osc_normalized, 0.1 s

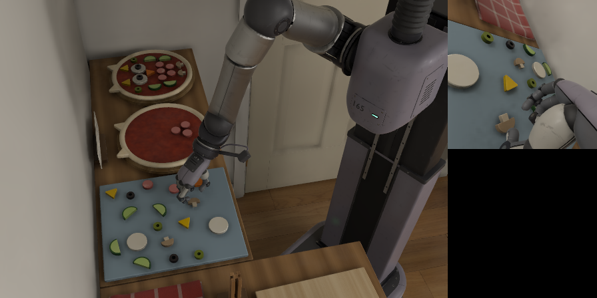R 461 -208 38, 0 0 -100, 100 2 0, 18, tips 14 18 90, 14 61 92, 5 37 62, -8 34 56. Base. Camera 929 390 987, -48 -50 -72, -73 68 1

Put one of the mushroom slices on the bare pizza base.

[-0.001, -0.001, -0.036, 0.002, 0.001, -0.014, 0.54, 0.000, 0.000, 0.000, 0.000, 0.000, 0.000, 0.000, 0.000, 0.000, 0.000, 0.000, 0.000, 0.000, 0.000, 0.000]
